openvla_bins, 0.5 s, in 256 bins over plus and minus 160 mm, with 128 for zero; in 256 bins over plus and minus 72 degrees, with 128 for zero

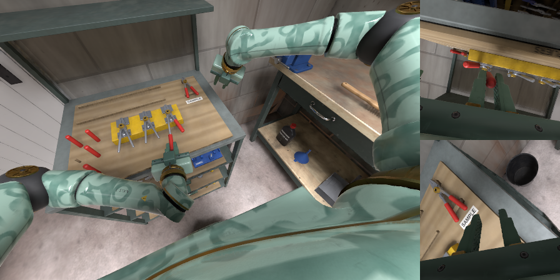R 43 -237 589, -21 10 97, 93 34 16, 29. L -134 23 492, -24 -58 78, -97 22 -14, 14. Base. Camera 483, 0 -56 -83

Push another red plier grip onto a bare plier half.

128 128 128 128 128 128 67 129 132 134 129 128 128 0 128 128 128
